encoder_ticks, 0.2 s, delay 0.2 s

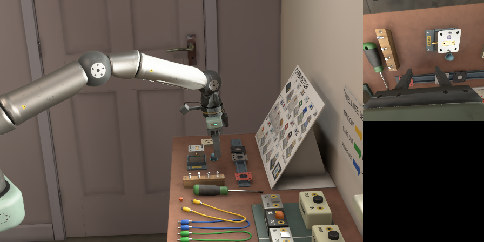R joints 7 65 -9 47 7 64 21, 752 -141 77, 7 -4 -100, 56 83 0, 59. Torso joints 579. Base. Camera -308 -1557 845, 51 78 -35, 82 -56 -5
2130,2789,1944,2579,2133,2782,2283,59,579,0,0,2048

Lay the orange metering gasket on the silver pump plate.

2202,2871,1940,2465,2129,2762,2233,59,579,0,0,2048
